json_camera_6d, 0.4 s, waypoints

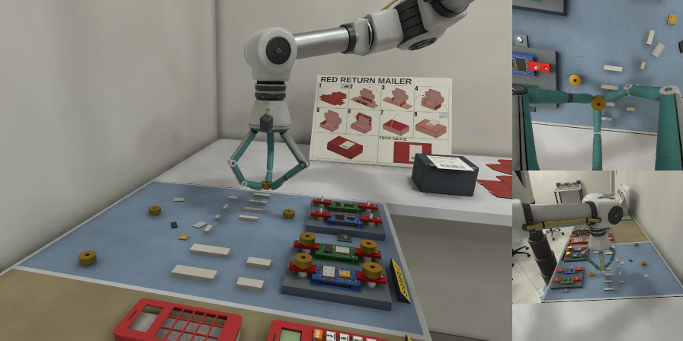R 23 56 715, -2 96 29, -81 -19 56, 19, tips 0 -15 166, 15 9 167, -14 7 166. Base. Camera 298, 2 -95 -30
{"arm": {"position": [0.023, 0.056, 0.715], "rotation": [-0.589, 0.227, -0.776, -0.808, -0.190, 0.558], "gripper": 0.019, "thumb": [0.000, -0.015, 0.166], "index": [0.015, 0.009, 0.167], "middle": [-0.014, 0.007, 0.166]}, "base": [0.000, 0.000, 0.000]}

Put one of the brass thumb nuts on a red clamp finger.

{"arm": {"position": [0.124, 0.061, 0.714], "rotation": [-0.144, 0.290, -0.946, -0.990, -0.051, 0.135], "gripper": 0.004, "thumb": [0.000, -0.010, 0.164], "index": [0.007, 0.004, 0.162], "middle": [-0.007, 0.004, 0.164]}, "base": [0.001, 0.001, 0.000]}
